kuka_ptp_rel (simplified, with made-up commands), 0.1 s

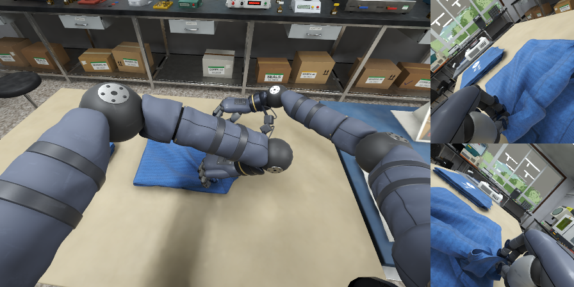R joints 66 34 -73 64 131 -51 -74, 643 -91 62, 11 43 -90, 22 87 44, 0, tips 18 51 119, 24 59 126, 4 55 125, -13 51 122, -28 52 109. L joints 94 -15 -112 87 84 -115 166, 426 -38 63, 8 19 -98, -39 -90 -21, 0, tips 18 -53 118, 22 -63 127, 4 -56 125, -13 -50 122, -28 -52 109. Torso joints 639. Base. Head -7 49. Camera 128 -10 547, 66 -8 -75, -12 -99 0

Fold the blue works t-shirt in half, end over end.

R: PTP_REL {A1 0.52, A2 -0.07, A3 -0.15, A4 0.54, A5 -0.43, A6 0.45, A7 1.14}
L: PTP_REL {A1 0.58, A2 0.82, A3 0.45, A4 1.06, A5 0.23, A6 -0.31, A7 0.08}
